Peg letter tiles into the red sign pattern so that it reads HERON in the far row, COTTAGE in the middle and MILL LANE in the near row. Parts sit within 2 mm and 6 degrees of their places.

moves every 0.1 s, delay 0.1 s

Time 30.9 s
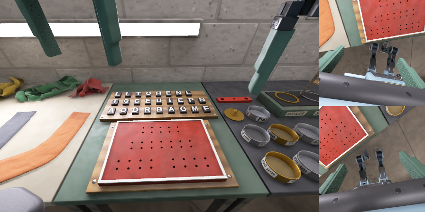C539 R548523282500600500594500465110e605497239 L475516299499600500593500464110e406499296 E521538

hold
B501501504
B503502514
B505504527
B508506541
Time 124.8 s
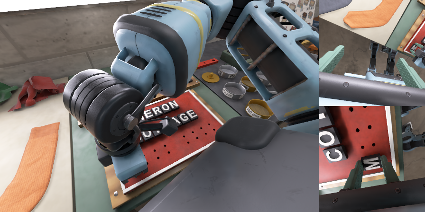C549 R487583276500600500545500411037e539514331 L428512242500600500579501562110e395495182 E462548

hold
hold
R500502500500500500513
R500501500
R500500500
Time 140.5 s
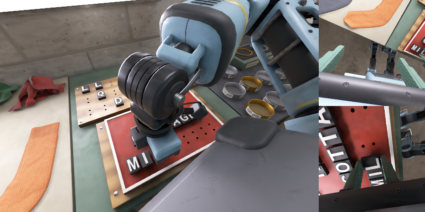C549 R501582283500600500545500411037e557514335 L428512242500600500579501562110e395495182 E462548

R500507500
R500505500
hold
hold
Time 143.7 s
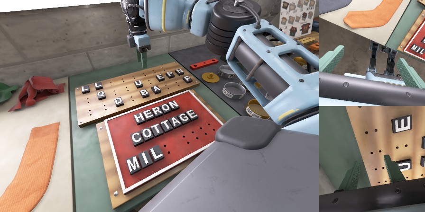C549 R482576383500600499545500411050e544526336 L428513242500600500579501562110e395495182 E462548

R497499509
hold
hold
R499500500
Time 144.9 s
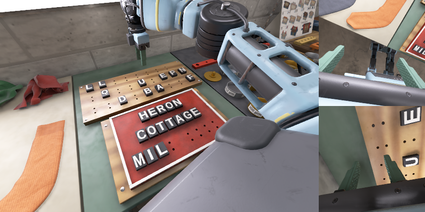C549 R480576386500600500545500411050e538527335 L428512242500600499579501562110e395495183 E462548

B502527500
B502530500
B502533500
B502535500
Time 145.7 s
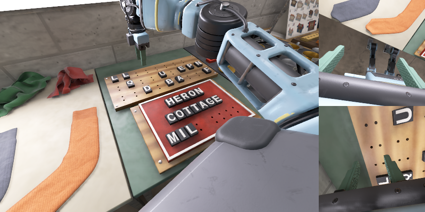C549 R480576386500600500545500411050e539527335 L428512242500600500579501562110e396495184 E462548

B502537500
B502536500
B502533499
B502530500
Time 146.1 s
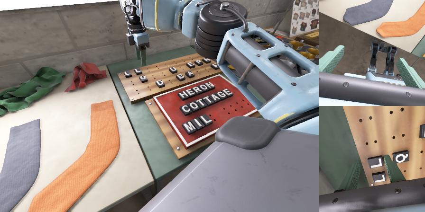C549 R480576386500600500545500411050e539527335 L428513242500600500579500562110e396495184 E462548

B502528500
B502525500
B501521500
B501516500
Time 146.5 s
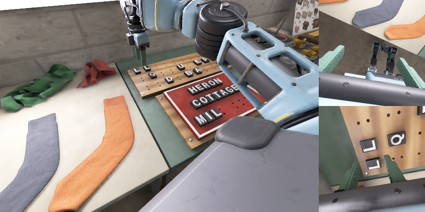C549 R481576386500600500545500411050e538527335 L428513242500600500579500562110e396495183 E462548

B501512500
B501508500
hold
hold
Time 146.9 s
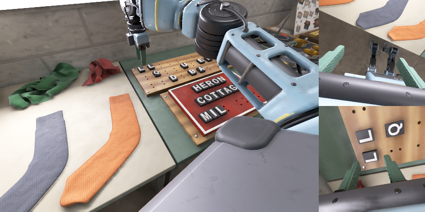C549 R481576386500600500545500411050e537527334 L428513242500600500579500562110e395495183 E462548

hold
hold
hold
hold
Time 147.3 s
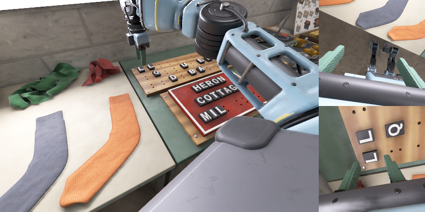C549 R480576386500600500545500411050e537527334 L428512242500600500579501562110e394495182 E462548

hold
hold
R497511501
R495522501
R496523501
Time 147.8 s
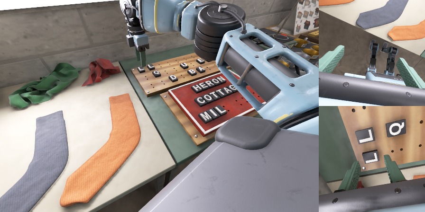C549 R480577386500600500545500411050e536528334 L428512242500600500579501562110e395495183 E462548

R499516501
R500511500
R500509500
R500506500
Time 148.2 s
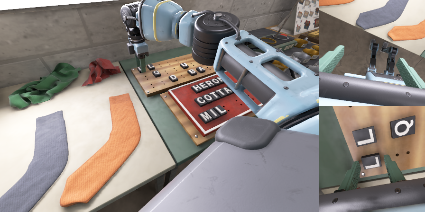C549 R479586387500600500545500411050e536532334 L428512242500600500579501562110e395495183 E462548

R500503500500500500460
R500502500500500500460
R500501500500500500460
R500501500500500500462
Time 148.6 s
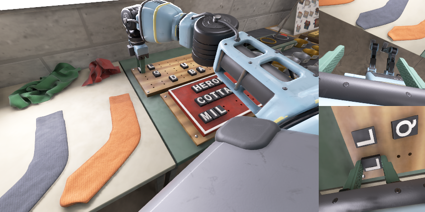C549 R479587387500600500545500411038e536533334 L428512242500600500579501562110e395495182 E462548

hold
R500500500
R500498500
R500492500
R501485499
R504482496
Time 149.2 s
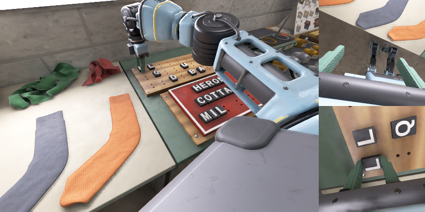C549 R479585387500600500545500411037e536532334 L428513242500600500579501562110e395495182 E462548

R510482492
R518484486
R526488480
R534493474
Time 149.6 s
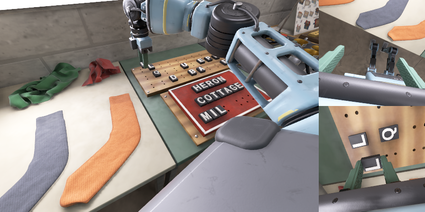C549 R483578383501600501545501411037e545527336 L428513242500600500579500562110e395495182 E462548

R539496469
R541498467498500501500
R541499466e554498495
R542500466e553499491
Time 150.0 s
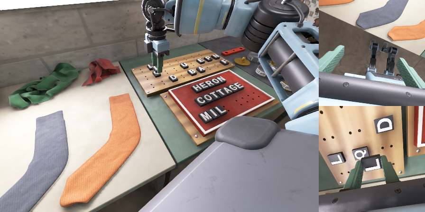C549 R502576370500600501545501411037e569526338 L428513242500600500579500562110e395495182 E462548

R543500466
R543500467
R542500467
R542500467
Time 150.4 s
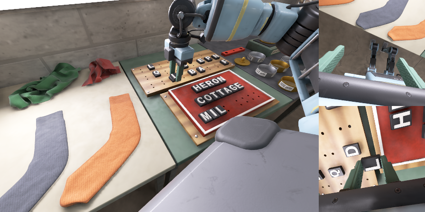C549 R520576356500600501545501411037e591527333 L428513242500600500579500562110e395495182 E462548

R543500466
R542500466
R542499467
R542500467
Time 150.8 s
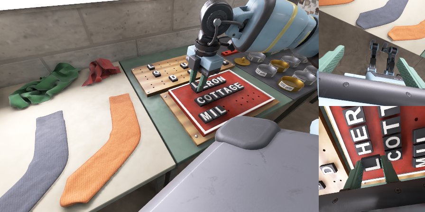C549 R538576341500600501545501411037e611533324 L428513242500600500579500562110e395495182 E462548

R542500467499500500500
R539502470
R533505475
R524508481
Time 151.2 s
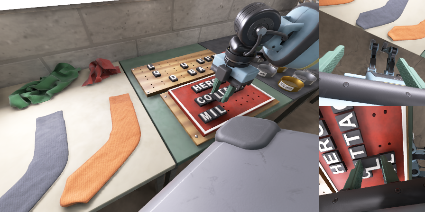C549 R555577328499600501545501411037e627540310 L428513242500600500579500562110e394495183 E462548

R516508487
R509505494
hold
hold
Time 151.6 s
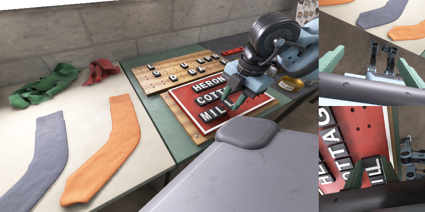C549 R561579324500600500545500411037e633545301 L428513242500600500579500562110e395495182 E462548

hold
R500504501500499500500
R501508502
R501509501
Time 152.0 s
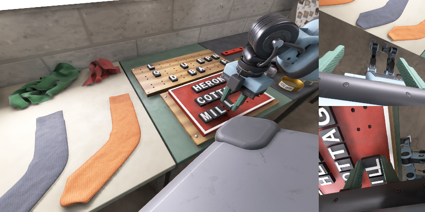C549 R562581324500600500546500411037e633545301 L428513242500600500579501562110e395495182 E462548

R500508500
R500508500
R500507500
R500505500
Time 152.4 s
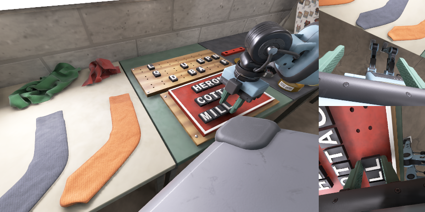C549 R562584324500600500546500411037e634545300 L428513242500600500579501562110e395495182 E462548

hold
hold
R500501500500500500513
R500500500
R500499500
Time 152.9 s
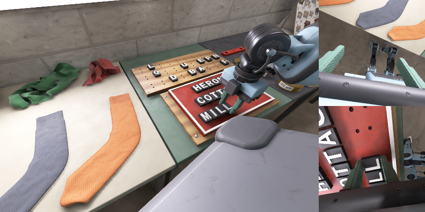C549 R562585324500600500546500411042e634545300 L428513242500600500579501562110e395495183 E462548

R500496500
R500491500
R499486501
R496486504
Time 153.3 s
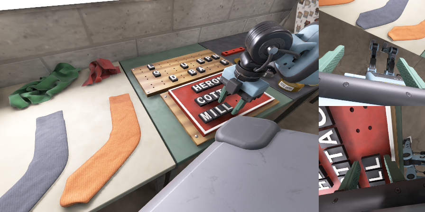C549 R562583324500600500546500411050e634545301 L428513242500600500579501562110e395495182 E462548

R491490510
R482495518
R474498526
R466500533
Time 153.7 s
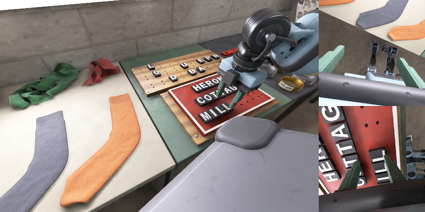C549 R557578329500600500546500411050e629542307 L428512242500600500579501562110e394495183 E462548

R461501538
R460501540
R460500540e460488530
R459500541e458488527
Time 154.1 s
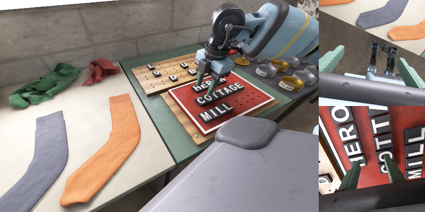C549 R542578344500600499546499411050e615536321 L428513242500600500579501562110e395495182 E462548

R459500541e456490525
R459500541501500500500e453491522
R459500541
R460500541
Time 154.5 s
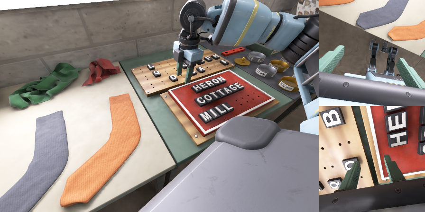C549 R524578361500600499546499411050e595532332 L428512242500600500579501562110e395495182 E462548

R460500541
R460500540
R461500539
R465501536
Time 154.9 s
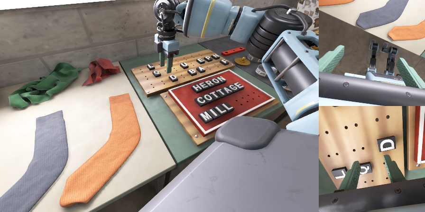C549 R506578378500600499546499411050e572530338 L428512242500600500579501562110e395495182 E462548

R470503532502500500500
R478506524
R485508516
R493506509
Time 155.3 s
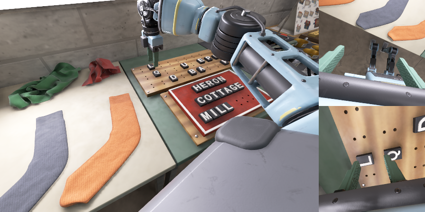C549 R493580390500600499546500411050e549531338 L428512242500600500579501562110e395495182 E462548

hold
hold
hold
hold
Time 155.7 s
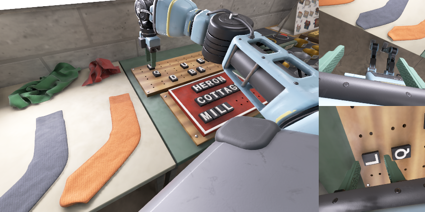C549 R491581392500600500546500411050e544532337 L428512242500600500579501562110e395495182 E462548

R499506501
R499511501500501500500
R499513500
R500510500
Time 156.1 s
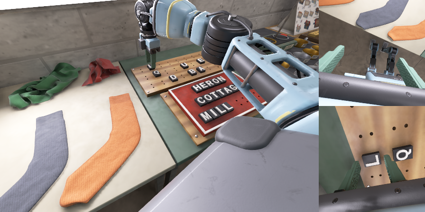C549 R490584393500600500545500411050e544534337 L428512242500600500579501562110e395495182 E462548

R501506500
R500503500500500500460
R500502500500500500460
R500501500500500500460
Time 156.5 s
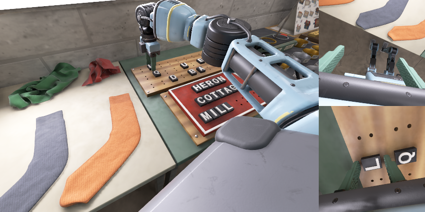C549 R490587393500600500545500411043e544535337 L428512242500600500579501562110e395495182 E462548

R500501500500500500490
R500501500500500500490
R500500500500500500490
R500498500
R500492500
R501485500
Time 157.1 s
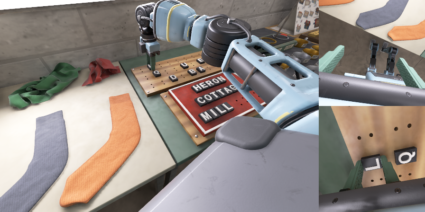C549 R490587393500600500545500411037e544535337 L428512242500600500579501562110e395495182 E462548

R504482497
R510482493
R519485486e534487505
R528487479499500500500
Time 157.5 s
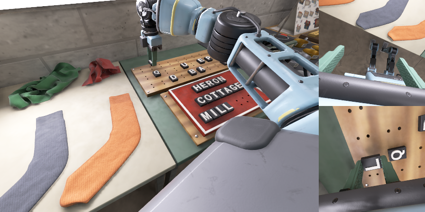C549 R493580391500600501545501411037e548532337 L428512242500600500579500562110e395495182 E462548

R536492473
R541497469
R543499467
R544500467
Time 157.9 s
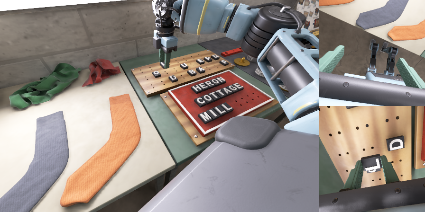C549 R507577381500600501545501411037e571530338 L428513242500600500579501562110e394495182 E462548

R544500467
R544500467
R544500467
R544500467
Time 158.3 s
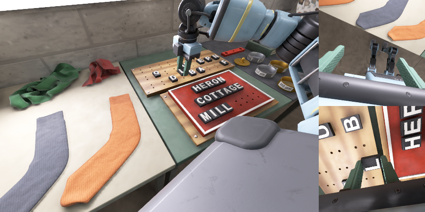C549 R526577367500600501545501411037e595532333 L428513242500600500579500562110e394495182 E462548

R544500467499500500500
R544500468
R544499468
R544499468
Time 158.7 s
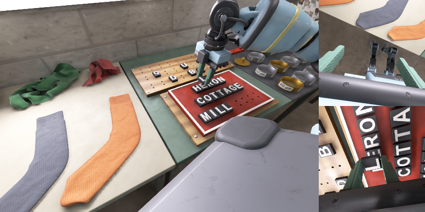C549 R547577352500600501545501411037e615536322 L428513242500600500579500562110e394495182 E462548

R545500468499499500500e537515462
R544501468e533519460 Le500502501
R539502471499500500500
R533504476
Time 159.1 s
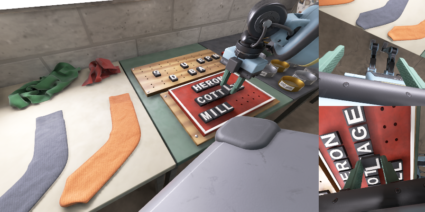C549 R564576340500600501546501411037e631542305 L428512242500600500579500562110e395495183 E462548

R525508482
R516508489
R508505495
hold
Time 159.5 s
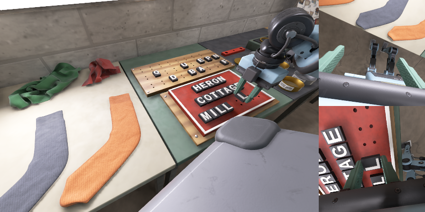C549 R576579332500600500546500411037e638547292 L428512242500600500579500562110e394495183 E462548

hold
R500500500
R500501500
R500504500
R500507500
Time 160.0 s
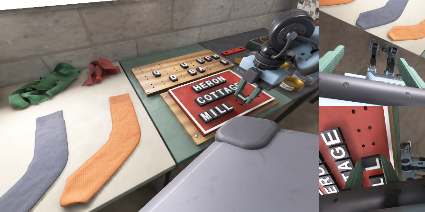C549 R576580332500600500546500411037e639547291 L428512242500600500579501562110e395495183 E462548

R500508500
R499508500
R500508500
R500507500
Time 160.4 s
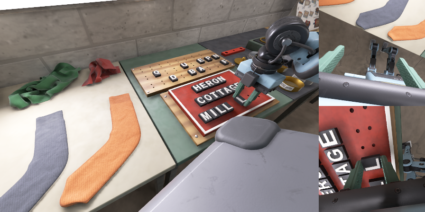C549 R576583332500600500546500411037e639547290 L428512242500600500579501562110e395495183 E462548

R500505500
hold
hold
R500501500499500500513
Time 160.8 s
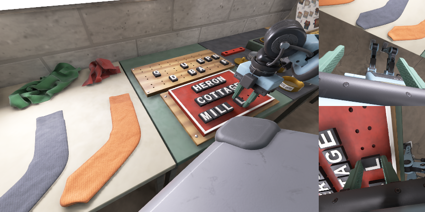C549 R576584332500600501546501411037e639547290 L428512242500600500579500562110e395495183 E462548

hold
R500500500
R500497500
R500490500
